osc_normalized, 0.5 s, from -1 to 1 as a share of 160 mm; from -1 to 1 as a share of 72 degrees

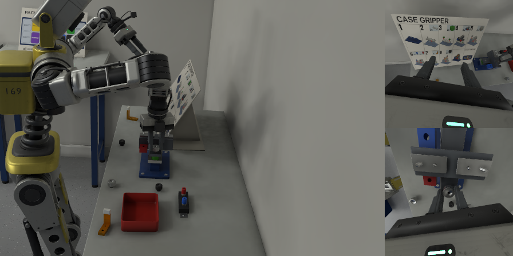R 384 -86 110, 0 0 -100, 100 8 0, 26. L 393 354 329, 66 -34 -67, -46 -89 0, 62. Base. Camera 99 -1420 821, 27 87 -42, 96 -26 8

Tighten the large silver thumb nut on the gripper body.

[0.000, 0.000, 0.000, 0.000, 0.000, -0.003, 0.25, 0.000, 0.000, 0.000, 0.000, 0.000, 0.000, -0.13, 0.000, 0.000, 0.000]
